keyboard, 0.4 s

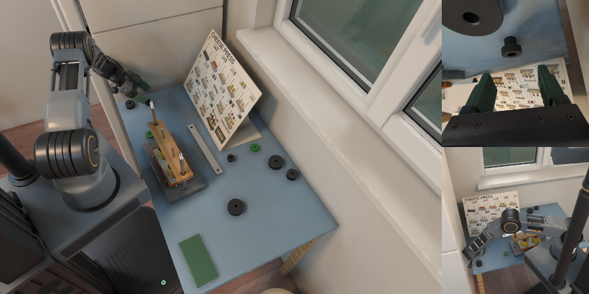R -300 897 925, 71 71 -1, 2 0 100, 65. Base. Camera 965, 2 81 59, 100 -3 0

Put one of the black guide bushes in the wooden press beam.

> a1 f1
